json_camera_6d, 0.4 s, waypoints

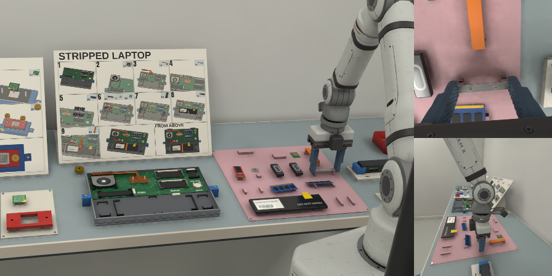R 321 81 1879, -8 89 45, 96 -4 26, 61. Base. Camera 923, 8 -89 -46
{"arm": {"position": [0.321, 0.081, 1.879], "rotation": [-0.253, -0.460, 0.851, 0.964, -0.043, 0.263], "gripper": 0.061}, "base": [0.000, 0.000, 0.000]}

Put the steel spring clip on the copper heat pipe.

{"arm": {"position": [0.318, 0.060, 1.867], "rotation": [-0.265, -0.457, 0.849, 0.960, -0.048, 0.274], "gripper": 0.051}, "base": [0.000, 0.000, 0.000]}
